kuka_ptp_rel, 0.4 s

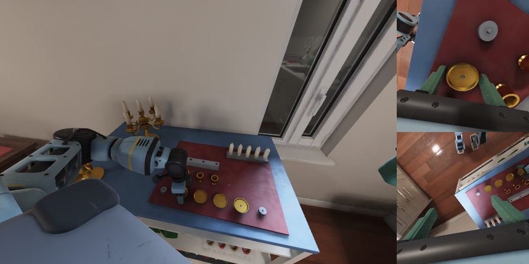R joints 139 34 -67 109 127 -115 88, 335 -147 480, 0 0 -100, 0 100 0, 110. L joints 88 57 -92 118 68 -77 5, 396 264 26, 0 0 -100, 85 52 0, 67. Torso joints 450. Base. Head 30 36. Camera 164 44 589, 70 40 -59, 50 -87 0

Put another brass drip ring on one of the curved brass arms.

L: PTP_REL {A1 0.48, A2 0.36, A3 0.39, A4 0.62, A5 0.58, A6 -0.62, A7 0.02}
L: GRIP(45.5)
